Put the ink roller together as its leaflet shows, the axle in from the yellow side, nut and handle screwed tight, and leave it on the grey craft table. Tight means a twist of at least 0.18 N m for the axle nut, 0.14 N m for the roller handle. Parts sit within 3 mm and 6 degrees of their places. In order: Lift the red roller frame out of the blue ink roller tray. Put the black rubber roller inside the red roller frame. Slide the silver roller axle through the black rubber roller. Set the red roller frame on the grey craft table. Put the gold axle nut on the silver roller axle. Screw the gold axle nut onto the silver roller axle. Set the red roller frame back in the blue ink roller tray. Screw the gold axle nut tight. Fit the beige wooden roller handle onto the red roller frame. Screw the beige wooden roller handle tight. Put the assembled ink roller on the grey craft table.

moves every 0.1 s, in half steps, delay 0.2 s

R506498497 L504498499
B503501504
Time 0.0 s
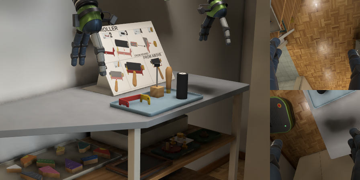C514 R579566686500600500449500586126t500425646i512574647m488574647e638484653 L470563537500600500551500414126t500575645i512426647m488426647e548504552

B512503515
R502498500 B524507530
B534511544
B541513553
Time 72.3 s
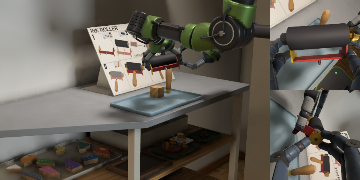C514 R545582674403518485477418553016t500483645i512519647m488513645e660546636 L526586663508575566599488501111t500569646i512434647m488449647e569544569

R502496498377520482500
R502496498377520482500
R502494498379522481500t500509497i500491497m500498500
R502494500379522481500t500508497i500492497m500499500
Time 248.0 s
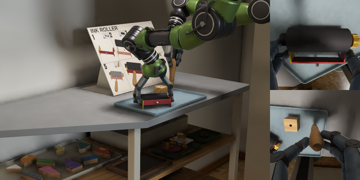C514 R539591699500600500553500585018t500483645i512519647m488518647e620535664 L518616648500600505599499516110t500567647i512434647m488447647e559539582

R503490491505496503500 L502496500
R505482483507490507500 L502494500
R509472470512482512500 L502488498
R510464464517478517500 L502484498
R511462459520474521500 L500484498500492500500
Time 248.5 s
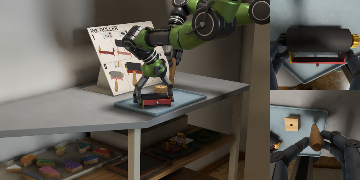C514 R539590697497600503550499587018t500483645i512519647m488518647e622537661 L518616648500600505599499516110t500567647i512434647m488447647e559540582

R512464455522472520500 L500486500498486498500
R512468455522470520500 L498490500496478499500
R510472455522470520500 L496490501493476497500
R511476457520470523500 L494492501491472497500
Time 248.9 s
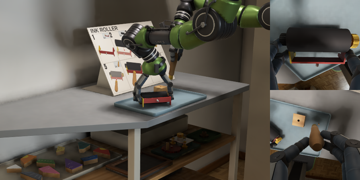C514 R541583689482597515534492594018t500483645i512519647m488518647e630541654 L518614648501600503597499523110t500567647i512434647m488447647e559540581

R511482457520470523500 L494492501491468496500
R511486457520470523500 L494494501491466496500
R513490457522470520500 L492494501491464496500
R512494455522472520500 L492494501491462494500
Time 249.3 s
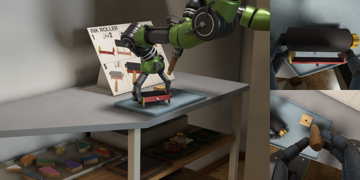C514 R542579682465591523517483597018t500483645i512519647m488518647e639544647 L517613648503600498591498541110t500567647i512434647m488447647e558539582

R513498457522472520500 L491494504493460493500
R511504457520470523500 L491492504493458493500
R511508457522470522500 L491492504492458491500
R513514457522470522500 L491494504492458491500
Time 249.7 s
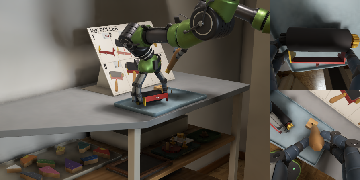C514 R543578675450582527503471596018t500483645i512519647m488518647e649546642 L515613649508599494578498562110t500567647i512434647m488447647e557539582

R513516457522470522500 L489494504492458489500
R513522459520470523500 L488494502494458489500
R511526457520470523500 L488494502494458491500
R511530457522472522500t500515494i500485494 L488494502494460491500
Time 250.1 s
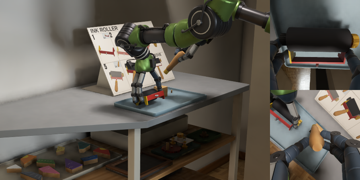C514 R544581668436572527492459591018t500483645i512519647m488518647e660546637 L513612650516598492562497578110t500567647i512434647m488447647e555538583

R511534457522472522500 L489494504496462491500
R511540459522470522500 L489496504498464490500
R511544459520470523500 L491498504498466490500
R511548459520470523500 L490500502499470492500
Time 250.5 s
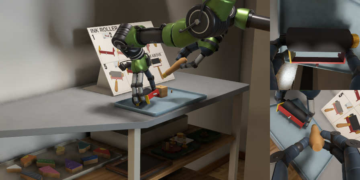C514 R546586661422559523483446582018t500483645i512518646m488518647e669546634 L511612650524597493540497591110t500567647i512434647m488447647e554538582

R511552459522470520500 L490500502499472492500
R510552464522474518500 L492502501499476494500
R504548467517476517500 L492502501499478494500
R492538477512484512500 L496500501499486496500
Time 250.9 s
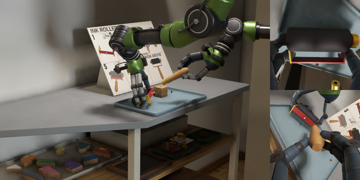C514 R547595654412545514477433570018t500483645i512518646m488518646e674545633 L509612651530595497522496597110t500567647i512434647m488447647e552537582

R483528487508490509500
R483514495
hold
hold
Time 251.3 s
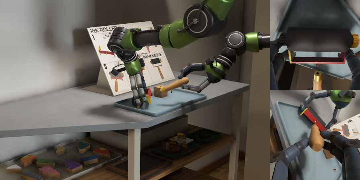C514 R545602650408538509476426563018t500483645i512518646m488517646e672545634 L508613651533594499514496599110t500567647i512434647m488447647e552537582

hold
hold
R502500500
R502500500
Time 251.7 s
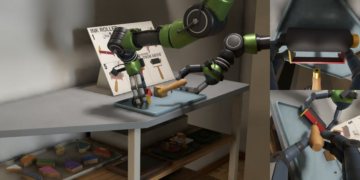C514 R544602650408537509476426563018t500483645i512518646m488518646e672545634 L508613651533594499514496599110t500567647i512434647m488447647e552537582

L502496500
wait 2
L504498497t500477503
L502500498
L502502498
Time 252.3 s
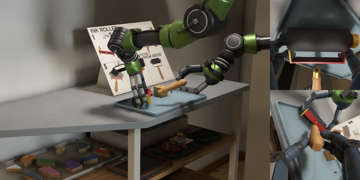C514 R544602650408538509476426563018t500483645i512518646m488518646e672545634 L509613651533594499514496599110t500567647i512434647m488447647e552537582

L500502500
hold
hold
hold
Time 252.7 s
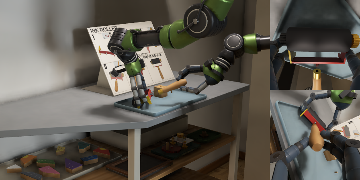C514 R544602650408538509476426563018t500483645i512518646m488518646e672545634 L508614651533594499514496599109t500567646i512434647m488447647e552537582

R493500497 L502500500
R485502497500502502500
R481502497503502504500
R483502497503502504500 L502500498
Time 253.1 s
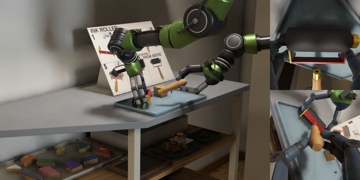C514 R543602650408537509476426563018t500483645i512518646m488518646e671545635 L509614651533595499514497599109t500567646i512434647m488447647e552537582

Rm500485494
R496500499500502502500
hold
hold
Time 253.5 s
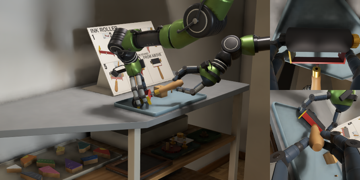C514 R541603650407536510478425562018t500482645i512518646m488517646e669546635 L509614651533595498514497599109t500567646i512434647m488447647e552537582

hold
hold
R500502500500498502500
R498504500
R498504502498498502500
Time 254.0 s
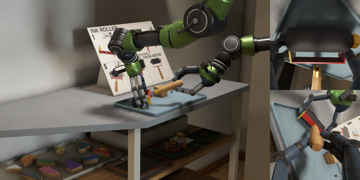C514 R540603650407535511479425562018t500482645i512518646m488517646e669546635 L509614651532595498514497599109t500567646i512434647m488448647e552537582

R496504501
R494504501500500502500
R492504499
R492504499
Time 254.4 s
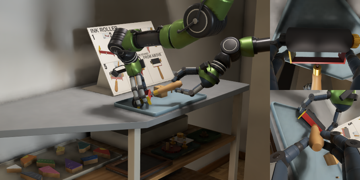C514 R539604650407534510479425562018t500482645i512518646m488517646e668546635 L509614651532595498514497599109t500567646i512434647m488448647e552537582

R490504500
R490502500
R492500499
hold
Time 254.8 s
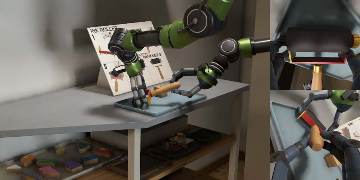C514 R538605650406534510479424562018t500482645i512518646m488517646e666546636 L509614651532595498514497599110t500567646i512434647m488448647e552537582

R502498500 L502496500500500500500
hold
hold
hold
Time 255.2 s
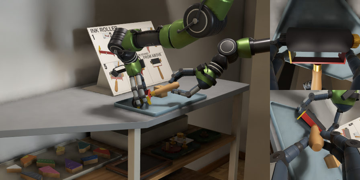C514 R537605650406534510479424562018t500482645i512518646m488517646e666546636 L508614651532595498514497599109t500567646i512434647m488448647e552537582

hold
hold
R502498498486506501500
R502498498466514504500
